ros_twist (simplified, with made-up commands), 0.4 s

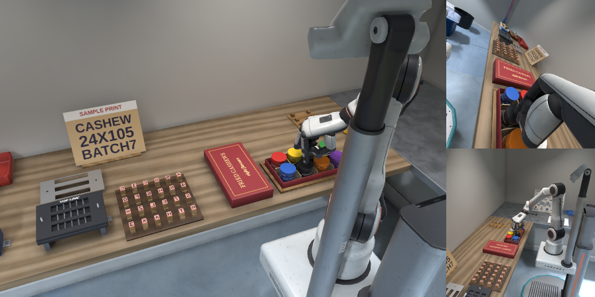R 420 -106 81, 7 12 -99, 49 86 14, 0, tips 30 63 114, 25 68 177, 9 62 106, -15 57 94, -31 55 85. Camera -435 537 914, 74 -29 -61, -35 -93 1

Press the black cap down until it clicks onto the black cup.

twist: {linear: {x: -0.002, y: 0.000, z: -0.013}, angular: {x: 0.00, y: 0.01, z: 0.02}}
gripper: {position: 0.000}
thumb: {thumb_x: 0.000, thumb_y: 0.000, thumb_z: 0.000}
index: {index_x: 0.000, index_y: 0.000, index_z: 0.000}
middle: {middle_x: 0.000, middle_y: 0.000, middle_z: 0.000}
ring: {ring_x: 0.000, ring_y: 0.000, ring_z: 0.000}
little: {little_x: 0.000, little_y: 0.000, little_z: 0.000}
